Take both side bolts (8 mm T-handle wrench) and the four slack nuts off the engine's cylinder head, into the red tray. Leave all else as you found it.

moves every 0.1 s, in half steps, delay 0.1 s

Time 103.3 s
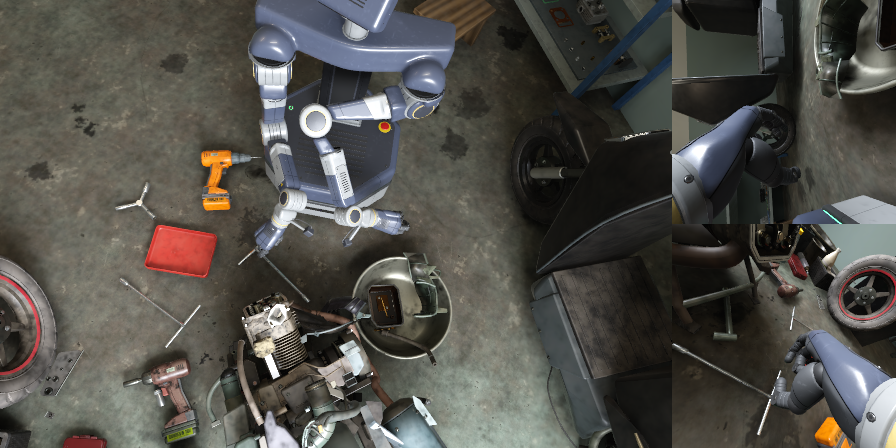C567 R485863370500600500431500428014t517526607i517568608m506543574r490540566l479539560e483825465 L589842394542569559414509551060t515490624i524415625m506416626r490460566l479461559e515763435

R500596500
R500606500
R500602500
R500582500
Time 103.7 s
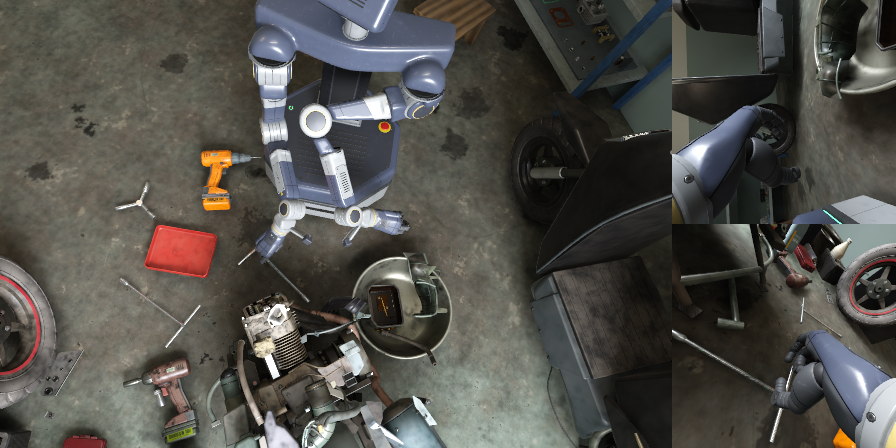C567 R485883370500600500431500427014t517526607i517568608m506543574r490540566l479539560e483825466 L589842394542569559414509551060t515490624i524415625m506416626r490460566l479461559e515763435

R502558502
R500530502
R500508500
hold
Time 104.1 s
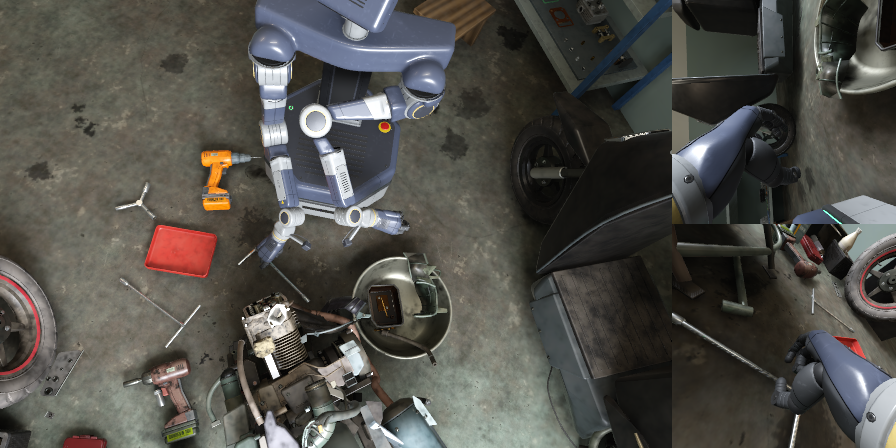C567 R485897370500600500431500427014t517526607i517568608m506543574r490540566l479539560e483825464 L589842394542569559414509551060t515490624i524415625m506416626r490460566l479461559e515763435

hold
hold
R500508500
R500522498
R500540496
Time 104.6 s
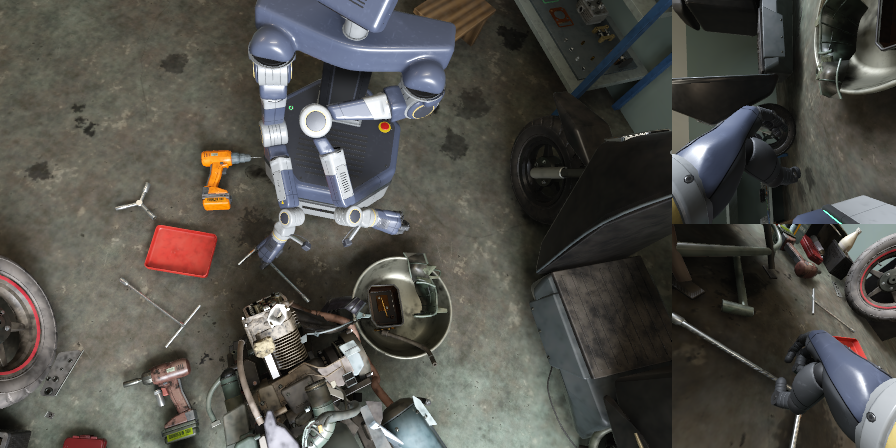C567 R485897370500600500431500427014t517526607i517568608m506543574r490540566l479539560e483825463 L589842394542569559414509551060t515490624i524415625m506416626r490460566l479461559e515763435

R501550494500502500500
R502546496
R502534498
R500524500
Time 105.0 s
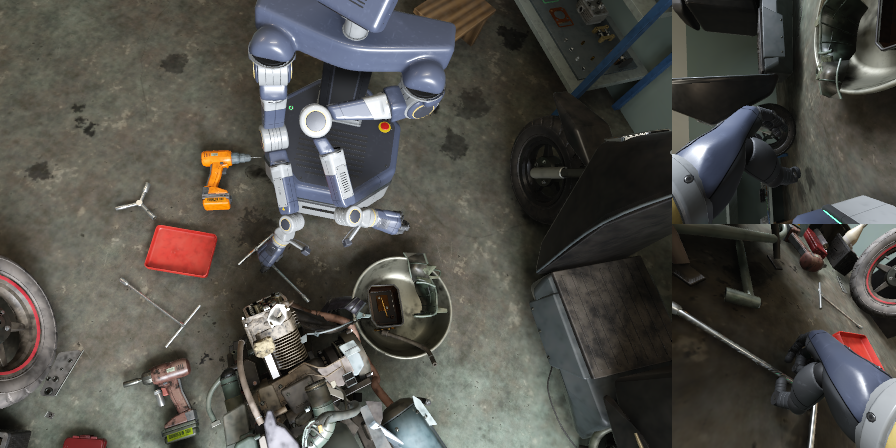C567 R485907369500600500431500428014t517526607i517568608m506543574r490540566l479539560e484824458 L589842394542569559414509551060t515490624i524415625m506416626r490460566l479461559e515763435

R498518500
R500510500
R500506500
hold
